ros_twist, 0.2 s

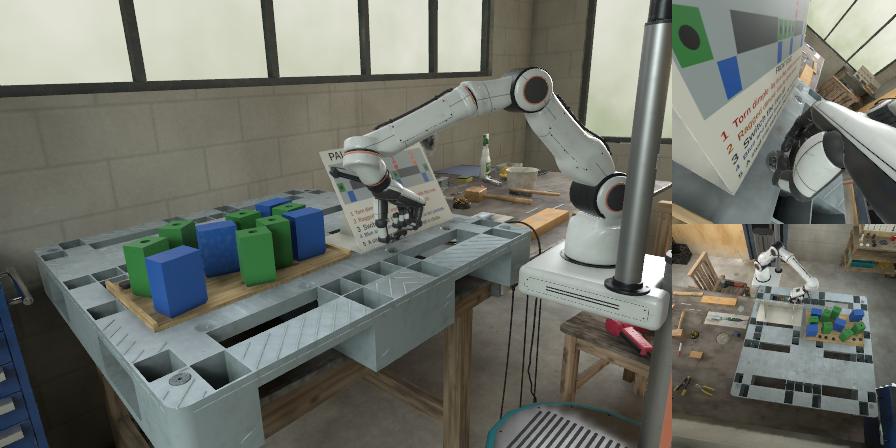R 429 393 1002, 0 -1 -100, 2 -100 1, 0, tips 25 52 154, 26 81 156, 9 63 92, -14 60 82, -31 58 74. Base. Camera -329 1265 1396, 72 -63 -28, -67 -74 -6

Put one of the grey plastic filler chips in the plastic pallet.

twist: {linear: {x: 0.003, y: 0.022, z: -0.005}, angular: {x: 0.00, y: 0.00, z: 0.00}}
gripper: {position: 0.000}
thumb: {thumb_x: 0.000, thumb_y: 0.000, thumb_z: 0.000}
index: {index_x: 0.000, index_y: 0.000, index_z: 0.000}
middle: {middle_x: 0.000, middle_y: 0.000, middle_z: 0.000}
ring: {ring_x: 0.000, ring_y: 0.000, ring_z: 0.000}
little: {little_x: 0.000, little_y: 0.000, little_z: 0.000}
cmd_vel: {linear: {x: 0.000, y: 0.000}, angular: {z: 0.00}}
